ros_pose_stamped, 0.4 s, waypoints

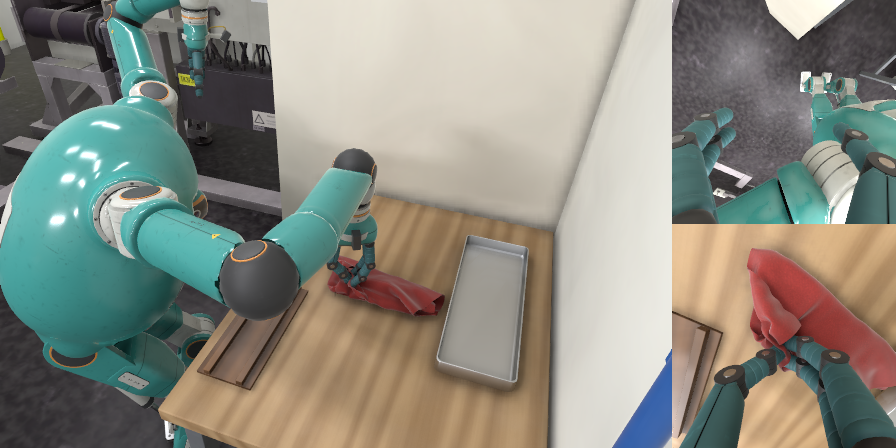R 427 -276 925, 0 0 -100, 99 -11 0, 0, tips 0 -6 146, 12 4 148, -12 3 147. L 197 327 1101, -10 -1 -99, -1 -100 1, 106, tips 0 62 145, 12 -61 146, -12 -61 146. Base. Camera 209 -950 1583, 21 77 -60, 97 -26 1
right_pose: {position: {x: 0.4266, y: -0.2759, z: 0.9253}, orientation: {x: 0.744, y: 0.668, z: 0.000, w: 0.001}}
right_gripper: {position: 0.0000}
right_thumb: {thumb_x: 0.0000, thumb_y: -0.0055, thumb_z: 0.1462}
right_index: {index_x: 0.0115, index_y: 0.0042, index_z: 0.1479}
right_middle: {middle_x: -0.0115, middle_y: 0.0030, middle_z: 0.1474}
left_pose: {position: {x: 0.1971, y: 0.3275, z: 1.1013}, orientation: {x: 0.999, y: -0.004, z: -0.050, w: 0.005}}
left_gripper: {position: 0.1065}
left_thumb: {thumb_x: 0.0000, thumb_y: 0.0622, thumb_z: 0.1453}
left_index: {index_x: 0.0115, index_y: -0.0615, index_z: 0.1461}
left_middle: {middle_x: -0.0115, middle_y: -0.0613, middle_z: 0.1463}
base: {forward: 0.0000, left: 0.0000, turn_left: 0.000}

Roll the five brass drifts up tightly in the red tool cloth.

right_pose: {position: {x: 0.4220, y: -0.2855, z: 0.9287}, orientation: {x: 0.679, y: 0.734, z: 0.001, w: 0.001}}
right_thumb: {thumb_x: 0.0000, thumb_y: 0.0202, thumb_z: 0.1306}
right_index: {index_x: 0.0115, index_y: -0.0185, index_z: 0.1353}
right_middle: {middle_x: -0.0115, middle_y: -0.0183, middle_z: 0.1358}
left_pose: {position: {x: 0.1971, y: 0.3275, z: 1.1010}, orientation: {x: 0.999, y: -0.004, z: -0.050, w: 0.005}}
left_gripper: {position: 0.1069}
left_thumb: {thumb_x: 0.0000, thumb_y: 0.0629, thumb_z: 0.1451}
left_index: {index_x: 0.0115, index_y: -0.0609, index_z: 0.1465}
left_middle: {middle_x: -0.0115, middle_y: -0.0613, middle_z: 0.1462}
